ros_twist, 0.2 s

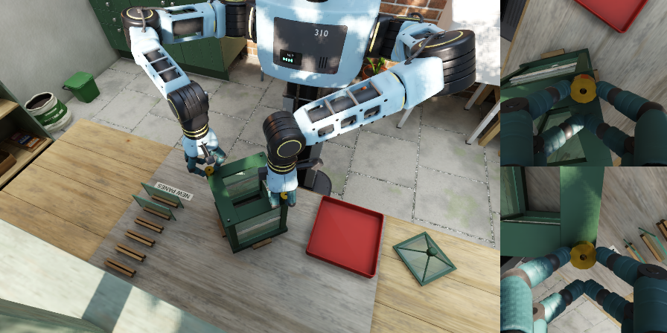R 483 -170 222, 0 0 -100, 73 -68 0, 19, tips 19 -18 131, 19 18 131, -19 7 127, -19 -5 127. L 512 45 222, 0 0 -100, 87 49 -1, 20, tips 18 18 131, 19 -18 131, -19 -5 127, -19 7 127. Camera 846 125 810, -54 -25 -80, -35 93 -5

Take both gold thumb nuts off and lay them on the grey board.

right_twist: {linear: {x: 0.037, y: -0.009, z: 0.005}, angular: {x: -0.01, y: -0.01, z: 2.12}}
right_gripper: {position: 0.005}
right_thumb: {thumb_x: 0.000, thumb_y: 0.000, thumb_z: 0.000}
right_index: {index_x: 0.000, index_y: 0.000, index_z: 0.000}
right_middle: {middle_x: 0.000, middle_y: 0.000, middle_z: 0.000}
right_ring: {ring_x: 0.000, ring_y: 0.000, ring_z: 0.000}
left_twist: {linear: {x: 0.019, y: 0.033, z: 0.006}, angular: {x: 0.00, y: 0.02, z: 2.11}}
left_gripper: {position: 0.005}
left_thumb: {thumb_x: 0.000, thumb_y: 0.000, thumb_z: 0.000}
left_index: {index_x: 0.000, index_y: 0.000, index_z: 0.000}
left_middle: {middle_x: 0.000, middle_y: 0.000, middle_z: 0.000}
left_ring: {ring_x: 0.000, ring_y: 0.000, ring_z: 0.000}
